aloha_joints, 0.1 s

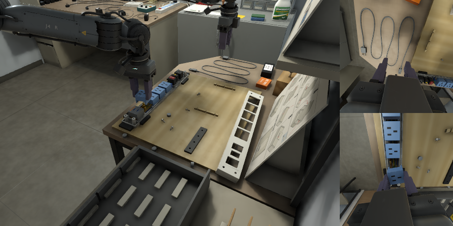R joints -27 26 -35 117 -15 -81 -42, 171 -138 98, 0 -3 -100, 99 16 0, 39. L joints -21 -3 9 115 6 -93 -15, 302 298 143, 0 0 -100, 0 -100 0, 47. Torso joints 647. Base. Camera 594 -638 531, -41 66 -63, 86 51 -3
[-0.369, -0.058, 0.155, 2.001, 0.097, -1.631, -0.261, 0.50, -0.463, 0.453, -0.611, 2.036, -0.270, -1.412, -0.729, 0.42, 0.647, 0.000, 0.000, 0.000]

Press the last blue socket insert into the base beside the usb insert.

[-0.369, -0.057, 0.156, 2.001, 0.097, -1.631, -0.261, 0.50, -0.463, 0.459, -0.654, 2.001, -0.189, -1.361, -0.635, 0.00, 0.646, 0.000, 0.000, 0.000]
